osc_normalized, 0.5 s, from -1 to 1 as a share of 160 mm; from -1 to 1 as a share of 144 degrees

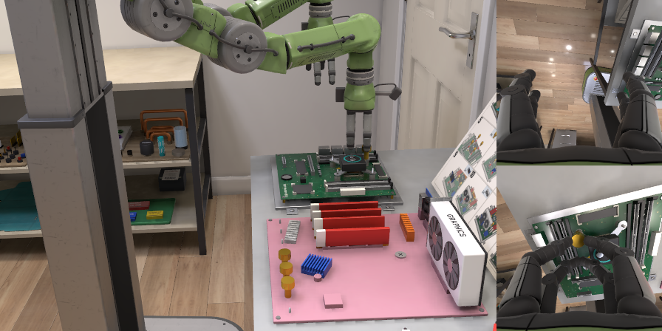R 515 95 69, 2 2 -100, -12 -99 -2, 15, tips 18 -17 146, 18 14 146, -18 6 145, -18 -4 146. L 435 356 169, 0 0 -100, 13 -99 0, 126, tips 18 74 147, 18 -74 147, -18 -74 147, -18 74 147. Base. Camera 368 -1186 588, -8 91 -41, 100 7 -4

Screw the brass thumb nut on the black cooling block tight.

[0.075, 0.081, 0.004, 0.009, -0.002, -0.427, 1.00, 0.002, 0.022, -0.012, 0.000, -0.042, -0.033, 0.000, -0.034, -0.031, 0.000, 0.039, -0.034, 0.000, 0.000, 0.000, 0.000, 0.000, 0.000, -1.00, 0.000, 0.000, 0.000, 0.000, 0.000, 0.000, 0.000, 0.000, 0.000, 0.000, 0.000, 0.000, 0.000, 0.000, 0.000]
